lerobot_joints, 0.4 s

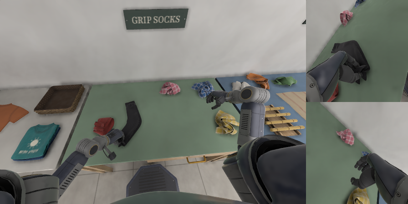R joints 80 36 -50 103 46 -89 -18, 439 -412 983, 0 0 -100, 100 9 0, 33, tips 15 23 124, 21 71 125, 4 71 125, -12 71 122, -28 74 109. L joints -70 -43 47 113 38 -45 -14, 338 174 817, 1 -1 -100, -79 61 -1, 6, tips 15 -34 125, 21 -54 126, 4 -56 125, -13 -52 122, -28 -58 109. Torso joints 639. Base. Camera 106 -10 1493, 61 -7 -79, -12 -99 0
{"right_j1.pos": 80.5, "right_j2.pos": 36.3, "right_j3.pos": -49.8, "right_j4.pos": 103.2, "right_j5.pos": 46.2, "right_j6.pos": -88.7, "right_j7.pos": -18.2, "right_grip.pos": 35, "right_thumb_x.pos": 15.1, "right_thumb_y.pos": 22.6, "right_thumb_z.pos": 124.2, "right_index_x.pos": 20.6, "right_index_y.pos": 70.9, "right_index_z.pos": 125.5, "right_middle_x.pos": 3.8, "right_middle_y.pos": 70.8, "right_middle_z.pos": 125.1, "right_ring_x.pos": -12.5, "right_ring_y.pos": 71.2, "right_ring_z.pos": 121.8, "right_little_x.pos": -27.7, "right_little_y.pos": 73.7, "right_little_z.pos": 109.3, "left_j1.pos": -70.2, "left_j2.pos": -42.5, "left_j3.pos": 46.6, "left_j4.pos": 113.2, "left_j5.pos": 38.2, "left_j6.pos": -45.1, "left_j7.pos": -14.0, "left_grip.pos": 7, "left_thumb_x.pos": 15.1, "left_thumb_y.pos": -33.5, "left_thumb_z.pos": 125.1, "left_index_x.pos": 20.8, "left_index_y.pos": -54.4, "left_index_z.pos": 125.6, "left_middle_x.pos": 4.0, "left_middle_y.pos": -55.6, "left_middle_z.pos": 125.3, "left_ring_x.pos": -12.5, "left_ring_y.pos": -52.1, "left_ring_z.pos": 122.2, "left_little_x.pos": -27.6, "left_little_y.pos": -58.5, "left_little_z.pos": 109.1, "t1.pos": 638.6, "forward.pos": 0.0, "left.pos": 0.0, "turn_left.pos": 0.0}

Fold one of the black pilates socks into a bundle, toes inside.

{"right_j1.pos": 80.4, "right_j2.pos": 36.4, "right_j3.pos": -49.8, "right_j4.pos": 103.2, "right_j5.pos": 46.2, "right_j6.pos": -88.8, "right_j7.pos": -18.1, "right_grip.pos": 34, "right_thumb_x.pos": 14.6, "right_thumb_y.pos": 22.1, "right_thumb_z.pos": 123.8, "right_index_x.pos": 20.5, "right_index_y.pos": 71.5, "right_index_z.pos": 124.6, "right_middle_x.pos": 3.8, "right_middle_y.pos": 70.7, "right_middle_z.pos": 125.0, "right_ring_x.pos": -12.7, "right_ring_y.pos": 71.8, "right_ring_z.pos": 122.0, "right_little_x.pos": -27.5, "right_little_y.pos": 73.0, "right_little_z.pos": 109.4, "left_j1.pos": -71.1, "left_j2.pos": -41.4, "left_j3.pos": 47.2, "left_j4.pos": 112.2, "left_j5.pos": 37.6, "left_j6.pos": -46.0, "left_j7.pos": -13.8, "left_grip.pos": 0, "left_thumb_x.pos": 14.9, "left_thumb_y.pos": -37.6, "left_thumb_z.pos": 124.5, "left_index_x.pos": 20.9, "left_index_y.pos": -46.3, "left_index_z.pos": 124.8, "left_middle_x.pos": 4.0, "left_middle_y.pos": -48.1, "left_middle_z.pos": 125.5, "left_ring_x.pos": -12.5, "left_ring_y.pos": -48.0, "left_ring_z.pos": 121.1, "left_little_x.pos": -27.8, "left_little_y.pos": -50.3, "left_little_z.pos": 109.2, "t1.pos": 638.3, "forward.pos": 0.0, "left.pos": 0.0, "turn_left.pos": 0.0}
